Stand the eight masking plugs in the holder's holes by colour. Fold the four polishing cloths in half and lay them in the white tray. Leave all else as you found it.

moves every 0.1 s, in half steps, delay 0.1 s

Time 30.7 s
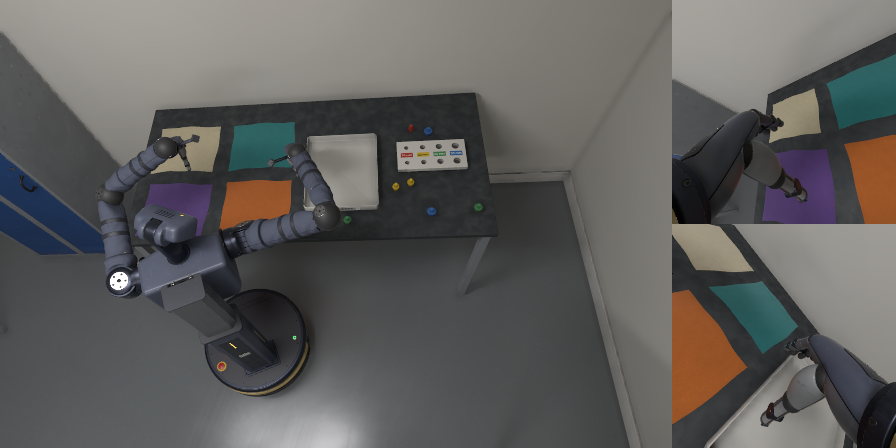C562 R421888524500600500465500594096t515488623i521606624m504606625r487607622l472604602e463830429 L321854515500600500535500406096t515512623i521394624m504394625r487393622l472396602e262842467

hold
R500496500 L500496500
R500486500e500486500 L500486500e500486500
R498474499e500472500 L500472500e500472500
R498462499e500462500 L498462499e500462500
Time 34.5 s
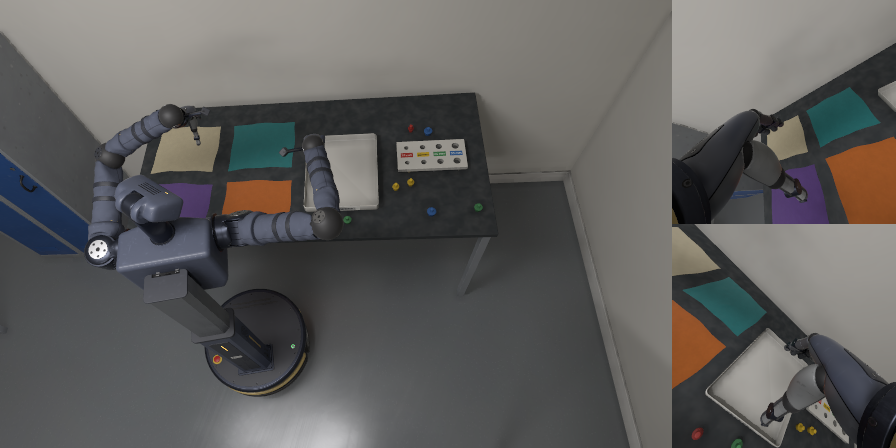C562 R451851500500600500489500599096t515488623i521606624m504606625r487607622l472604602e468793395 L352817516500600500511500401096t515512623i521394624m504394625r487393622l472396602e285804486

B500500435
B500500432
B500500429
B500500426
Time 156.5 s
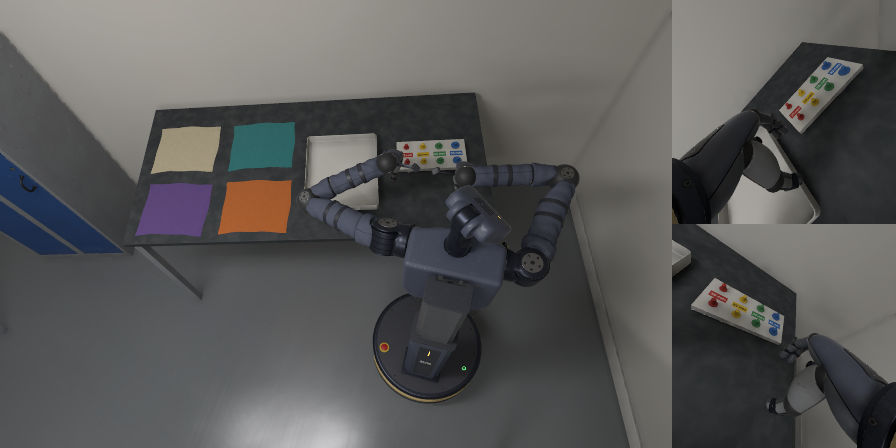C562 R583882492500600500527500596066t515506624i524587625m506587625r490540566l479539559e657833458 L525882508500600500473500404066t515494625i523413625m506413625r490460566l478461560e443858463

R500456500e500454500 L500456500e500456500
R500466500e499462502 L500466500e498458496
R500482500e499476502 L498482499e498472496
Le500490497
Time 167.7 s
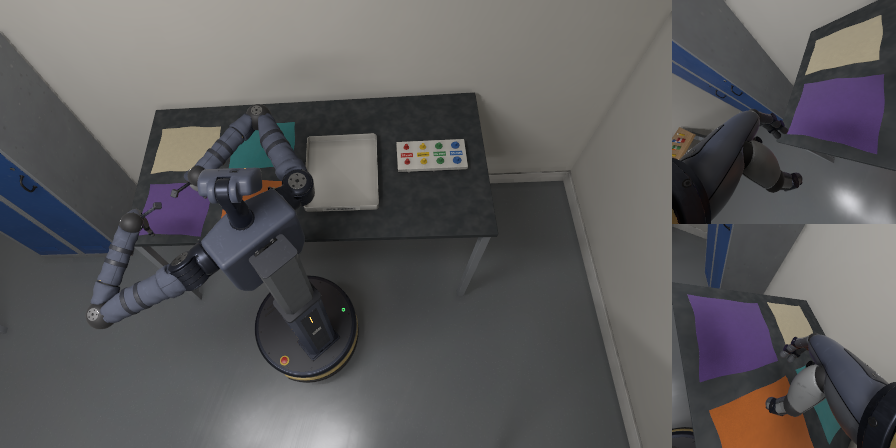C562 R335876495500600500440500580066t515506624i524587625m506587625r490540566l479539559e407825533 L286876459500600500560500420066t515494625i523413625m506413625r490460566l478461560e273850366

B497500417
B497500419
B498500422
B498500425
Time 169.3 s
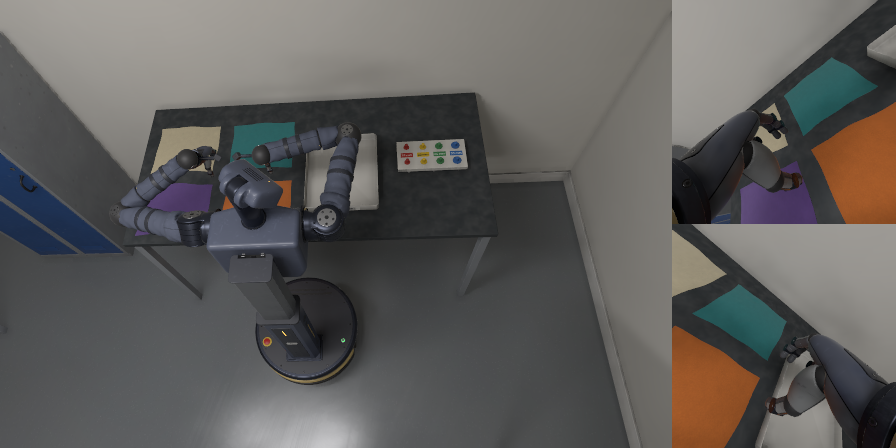C562 R401876518500600500500500600066t515506624i524587625m506587625r490540566l479539559e481825505 L341876518500600500500500400066t515494625i523413625m506413625r490460566l478461560e274850452

L498500499
hold
hold
hold
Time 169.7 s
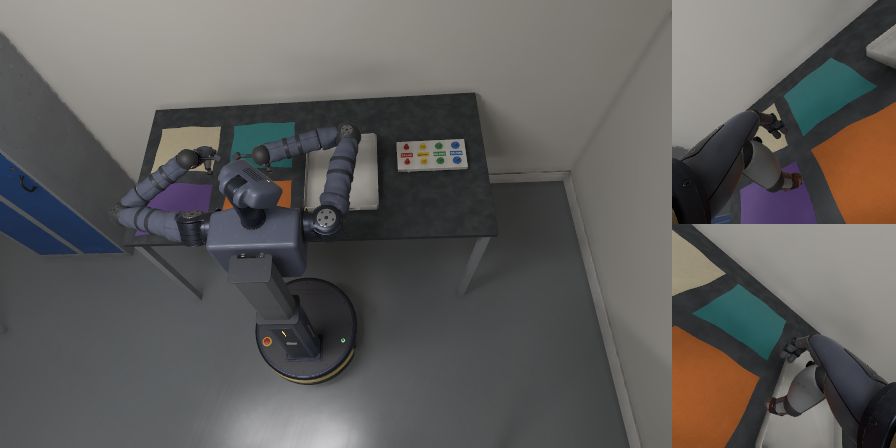C562 R401876518500600500500500600066t515506624i524587625m506587625r490540566l479539559e481825505 L340876518500600500500500400066t515494625i523413625m506413625r490460566l478461560e274850452

hold
hold
hold
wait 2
R502518491 L504518493
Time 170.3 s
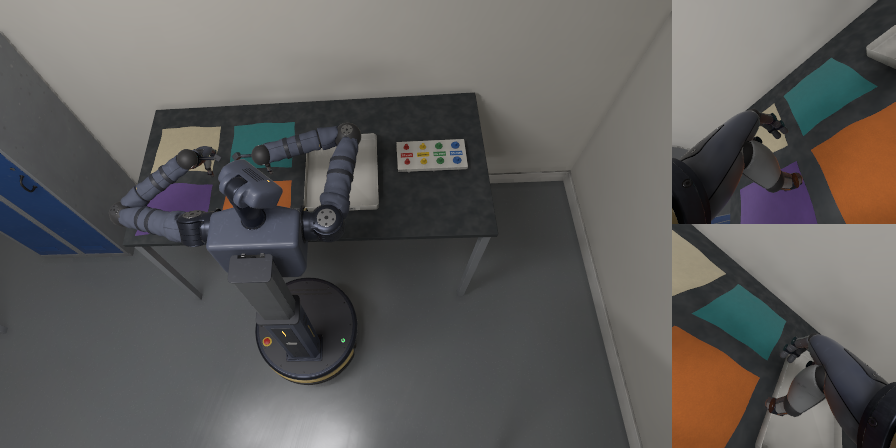C562 R401876518500600500500500600066t515506624i524587625m506587625r490540566l479539559e481825505 L340876518500600500500500400066t515494625i523413625m506413625r490460566l478461560e274850452

R501538483 L506540484
R500558474 L506558477500502500500
R500570469500502500500 L508568475
R500572469e485540506 L509574474
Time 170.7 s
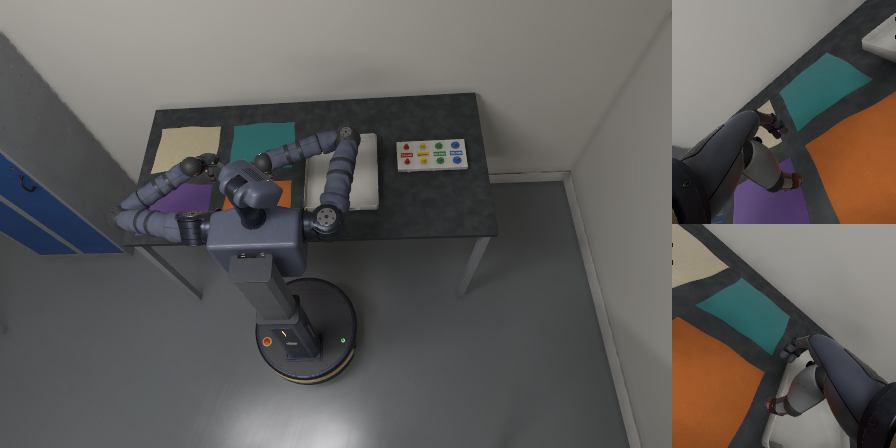C562 R401890512500600500501500600066t515506624i524587625m506587625r490540566l479539559e480832506 L342890513500600500499500400066t515494625i523413625m506413625r490460566l478461560e273851447

R500570472500502500500 L508572475500502500500
R500570474 L506568477
R500568474500502500500 L505566478
R501564477e483536499 L504564480500502500500
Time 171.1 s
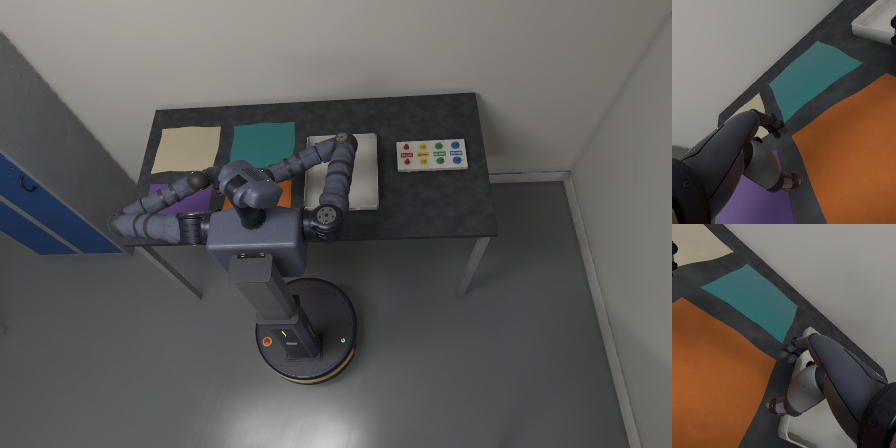C562 R401903507500600500502500600066t515506624i524587625m506587625r490540566l479539559e477841506 L343903509500600500498500400066t515494625i523413625m506413625r490460566l478461560e272854443

R501562480500502500500e486532499 L502564481
R500562482 L501562483
R500562482 L503560484
R500560484 L503558484
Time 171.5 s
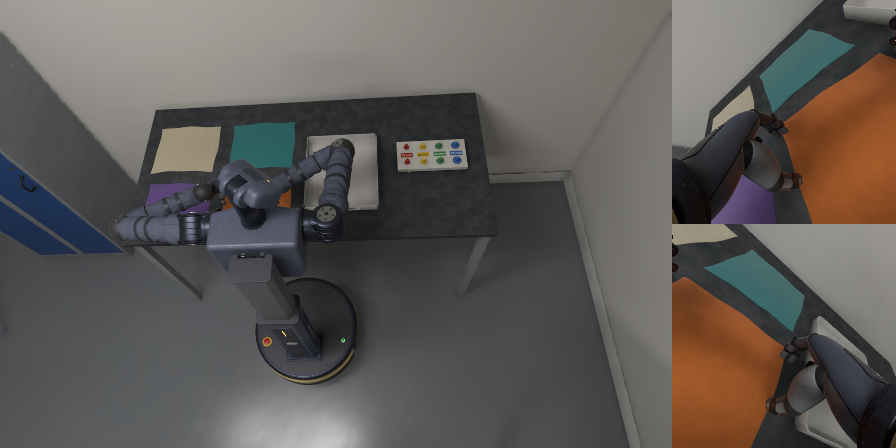C562 R401917503500600500503500600066t515506624i524587625m506587625r490540566l479539559e474850506 L343917505500600500497500400066t515494625i523413625m506413625r490460566l478461560e273857440

R500554487 L500554487
R501544493e491522495 L499546492
R501534496 L498534496
R501526498 L500524497
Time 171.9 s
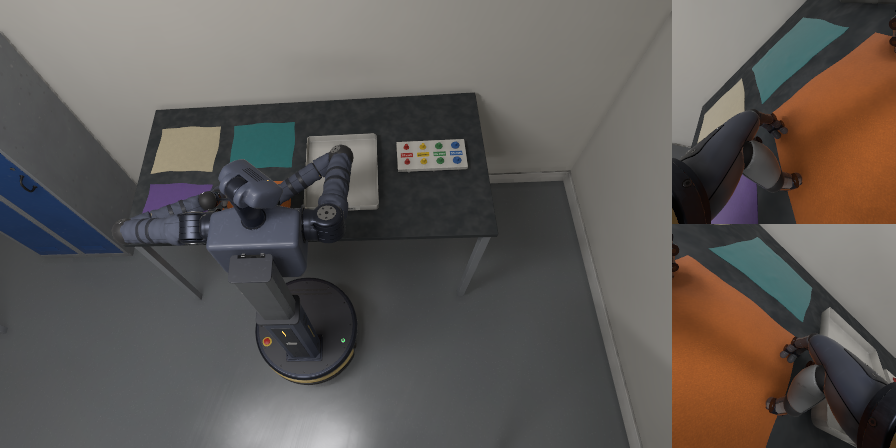C562 R401928501500600500503500600066t515506624i524587625m506587625r490540566l479539559e472855505 L343928503500600500497500400066t515494625i523413625m506413625r490460566l478461560e274861439

R500520500 L500518500
R500512500 L502514501
R500508500 L500510500
R500506500
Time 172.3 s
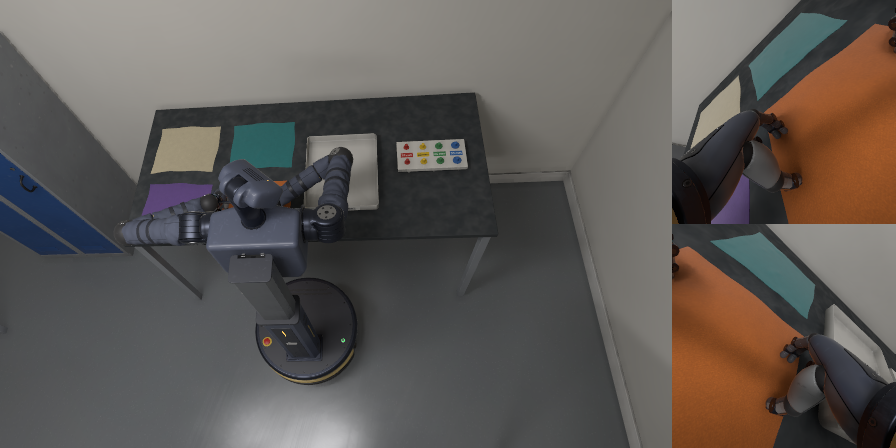C562 R401930501500600500503500600066t515506624i524587625m506587625r490540566l479539559e472858504 L343931503500600500497500400066t515494625i523413625m506413625r490460566l478461560e274863438

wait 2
Rm501500500
hold
L502502501
hold
